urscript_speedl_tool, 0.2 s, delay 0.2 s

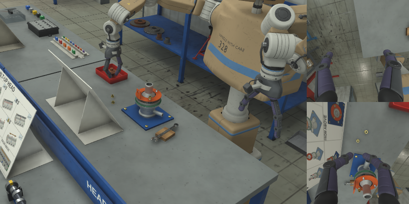R -142 794 1491, 1 100 0, 66 0 75, 23, tips 0 -20 146, 0 20 147. L 349 579 852, 0 100 0, -50 0 87, 126, tips 0 75 146, 0 -74 147. Base. Camera 961, 3 53 85, 100 -6 0

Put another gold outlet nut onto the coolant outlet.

speedl(in_tool([-0.001, 0.000, 0.207, 0.00, 0.00, 0.00]), a=5) # right
rq_move(208) # right
set_thumb([0.000, 0.000, 0.000]) # right
set_index([0.000, 0.000, 0.000]) # right
speedl(in_tool([0.000, 0.000, 0.000, 0.00, 0.00, 0.00]), a=5) # left
rq_move(0) # left
set_thumb([0.000, 0.000, 0.000]) # left
set_index([0.000, 0.000, 0.000]) # left
set_base([0.000, 0.000, 0.00])
